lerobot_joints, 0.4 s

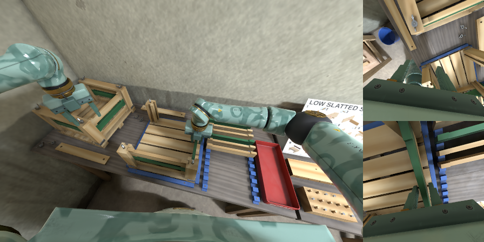R joints 73 20 -92 94 -141 100 55, 428 -52 915, 0 0 -100, -17 -99 0, 26. L joints 93 74 -87 111 127 -112 -65, 409 382 1081, 0 0 -100, 66 -75 0, 66. Torso joints 401. Base. Camera 122 4 1433, 64 3 -77, 5 -100 0
{"right_j1.pos": 73.2, "right_j2.pos": 19.9, "right_j3.pos": -91.7, "right_j4.pos": 93.7, "right_j5.pos": -141.1, "right_j6.pos": 99.5, "right_j7.pos": 54.7, "right_grip.pos": 24, "left_j1.pos": 93.0, "left_j2.pos": 73.8, "left_j3.pos": -86.7, "left_j4.pos": 111.4, "left_j5.pos": 126.9, "left_j6.pos": -112.4, "left_j7.pos": -64.6, "left_grip.pos": 60, "t1.pos": 400.7, "forward.pos": 0.0, "left.pos": 0.0, "turn_left.pos": 0.0}

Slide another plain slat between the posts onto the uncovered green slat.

{"right_j1.pos": 78.5, "right_j2.pos": 23.7, "right_j3.pos": -91.8, "right_j4.pos": 99.0, "right_j5.pos": -137.2, "right_j6.pos": 101.7, "right_j7.pos": 46.6, "right_grip.pos": 21, "left_j1.pos": 93.0, "left_j2.pos": 73.8, "left_j3.pos": -86.8, "left_j4.pos": 111.4, "left_j5.pos": 126.9, "left_j6.pos": -112.4, "left_j7.pos": -64.5, "left_grip.pos": 60, "t1.pos": 400.8, "forward.pos": 0.0, "left.pos": 0.0, "turn_left.pos": 0.0}
